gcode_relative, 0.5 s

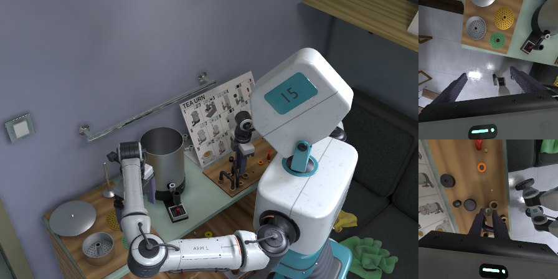R 399 -328 52, 0 0 -100, -80 60 0, 25. L 478 240 291, 0 0 -100, 0 -100 0, 128. Base. Camera -160 923 1384, 37 -66 -65, -86 -51 1

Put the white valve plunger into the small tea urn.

T1 G91 G1 X0.0 Y0.0 Z0.0 A0.0 B0.0 C0.0 S0.0
